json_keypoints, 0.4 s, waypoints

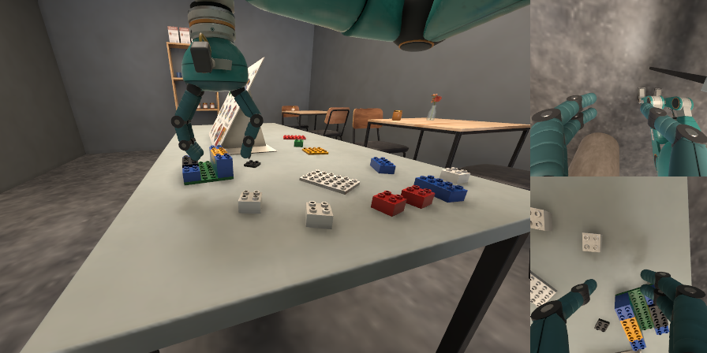R 487 -106 78, 1 1 -100, 34 94 1, 60, tips 0 -39 146, 12 38 147, -12 38 147. L 330 391 195, 0 0 -100, 0 -100 0, 60, tips 0 39 145, 12 -38 147, -12 -38 147. Base. Camera 171 -39 148, 85 -39 -35, -42 -91 0
{"right": {"points": [486.3, -107.0, 198.5, 473.7, -144.1, 78.1, 501.1, -68.5, 78.8], "thumb": [0.0, -39.2, 145.9], "index": [11.5, 38.2, 146.6], "middle": [-11.5, 38.3, 146.9]}, "left": {"points": [330.4, 391.6, 315.4, 330.5, 351.1, 195.6, 330.4, 431.5, 195.3], "thumb": [0.0, 39.3, 145.3], "index": [11.5, -38.2, 146.6], "middle": [-11.5, -38.2, 146.6]}, "base": [0.0, 0.0, 0.000]}

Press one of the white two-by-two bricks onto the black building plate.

{"right": {"points": [419.8, -128.1, 165.2, 400.5, -164.1, 45.3, 438.4, -92.5, 45.0], "thumb": [0.0, -39.6, 145.9], "index": [11.5, 38.8, 146.6], "middle": [-11.5, 38.7, 146.9]}, "left": {"points": [330.3, 391.4, 315.5, 330.3, 351.0, 195.5, 330.2, 431.5, 195.4], "thumb": [0.0, 39.1, 145.4], "index": [11.5, -38.9, 146.5], "middle": [-11.5, -38.9, 146.5]}, "base": [0.1, 0.0, 0.000]}
